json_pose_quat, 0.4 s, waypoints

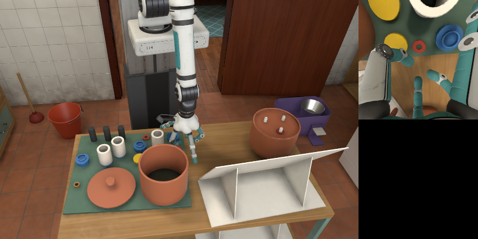R 490 14 60, 1 0 -100, -33 95 0, 35, tips 0 -26 132, 113 -37 129, 15 21 132, -15 21 132, -113 -37 129. Base. Camera 1265 -246 922, -71 21 -67, 28 96 1
{"arm": {"position": [0.490, 0.014, 0.060], "rotation": [0.004, -0.166, 0.986, -0.001], "gripper": 0.035, "thumb": [0.000, -0.026, 0.132], "index": [0.113, -0.037, 0.129], "middle": [0.015, 0.021, 0.132], "ring": [-0.015, 0.021, 0.132], "little": [-0.113, -0.037, 0.129]}, "base": [0.000, 0.000, 0.000]}

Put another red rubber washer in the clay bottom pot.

{"arm": {"position": [0.482, -0.014, 0.045], "rotation": [-0.001, -0.133, 0.991, -0.002], "index": [0.114, -0.037, 0.128]}, "base": [0.000, -0.001, 0.000]}
